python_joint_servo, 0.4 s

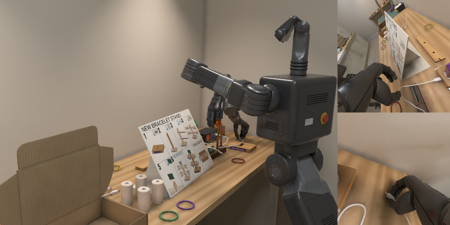R joints 87 23 -121 58 -104 85 -44, 565 -321 19, 1 0 -100, -9 -100 0, 8, tips 16 37 123, 24 61 124, 6 59 124, -10 43 56, -22 41 51. L joints 105 8 -108 85 -67 106 14, 407 54 192, 6 -7 -100, 50 -86 9, 32, tips 15 -24 124, 23 -70 125, 6 -70 125, -10 -40 66, -22 -39 59. Torso joints 366. Base. Camera -789 1185 604, 79 -57 -22, -58 -81 1
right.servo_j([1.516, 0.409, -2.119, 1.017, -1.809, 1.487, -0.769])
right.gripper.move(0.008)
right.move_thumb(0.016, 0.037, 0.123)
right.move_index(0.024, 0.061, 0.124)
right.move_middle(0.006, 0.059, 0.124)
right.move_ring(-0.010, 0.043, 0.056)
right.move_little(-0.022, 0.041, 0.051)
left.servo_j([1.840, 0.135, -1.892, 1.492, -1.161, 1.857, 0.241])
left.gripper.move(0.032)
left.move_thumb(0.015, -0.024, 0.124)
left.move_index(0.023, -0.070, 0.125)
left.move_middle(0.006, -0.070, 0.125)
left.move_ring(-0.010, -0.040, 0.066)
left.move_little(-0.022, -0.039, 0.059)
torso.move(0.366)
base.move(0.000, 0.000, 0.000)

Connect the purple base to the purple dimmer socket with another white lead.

right.servo_j([1.662, 0.472, -2.077, 1.219, -1.797, 1.526, -0.845])
right.gripper.move(0.000)
right.move_thumb(0.017, 0.046, 0.120)
right.move_index(0.023, 0.055, 0.123)
right.move_middle(0.006, 0.054, 0.122)
right.move_ring(-0.010, 0.042, 0.056)
right.move_little(-0.021, 0.041, 0.051)
left.gripper.move(0.031)
left.move_thumb(0.015, -0.023, 0.125)
left.move_index(0.024, -0.070, 0.125)
left.move_little(-0.021, -0.040, 0.059)
